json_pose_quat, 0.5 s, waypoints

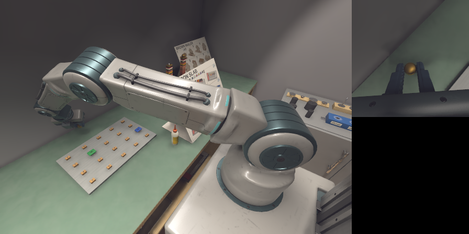R 793 118 54, 37 -34 -86, -67 -74 0, 21. Base. Camera 82 300 562, 46 -63 -62, -80 -60 1
{"arm": {"position": [0.793, 0.118, 0.054], "rotation": [0.094, 0.900, -0.348, 0.244], "gripper": 0.021}, "base": [0.000, 0.000, 0.000]}

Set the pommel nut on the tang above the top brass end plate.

{"arm": {"position": [0.718, -0.037, 0.155], "rotation": [0.098, 0.899, -0.351, 0.242], "gripper": 0.011}}
